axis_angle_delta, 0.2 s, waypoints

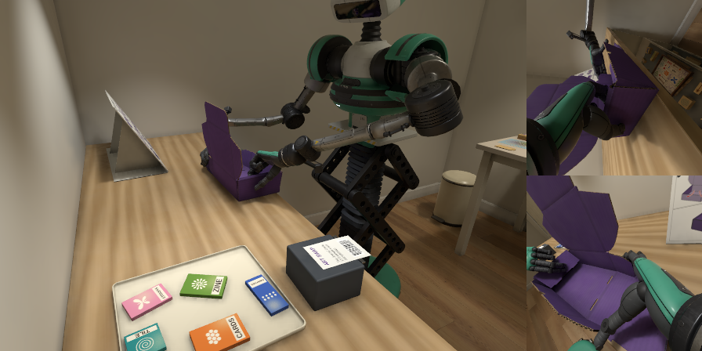R 476 -227 44, -24 81 -53, 96 28 -1, 96, tips 15 -36 106, 21 130 106, 4 131 108, -12 131 105, -31 125 83. L 472 37 50, 63 -19 -76, 9 98 -16, 42, tips 15 -19 125, 24 -81 126, 6 -72 125, -10 -41 65, -21 -39 58. Base. Camera 857 893 475, -40 -83 -39, -90 43 1

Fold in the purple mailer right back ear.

right position: 0.1 0.0 -0.1; rotation: 0.47 0.23 0.85 0.3; thumb: 0.0 0.1 0.0; index: 0.0 -0.1 0.1; middle: 0.0 -0.1 0.0; ring: 0.0 0.0 0.0; little: 0.0 0.1 0.0
left position: 0.0 0.0 0.0; rotation: 0.75 0.22 0.62 0.1; gripper: 4.0; thumb: 0.0 -0.2 0.0; index: 0.1 0.1 0.0; middle: 0.0 0.0 0.0; ring: 0.0 0.0 0.0; little: 0.1 0.0 -0.1
base: 0.0 0.0 0.0
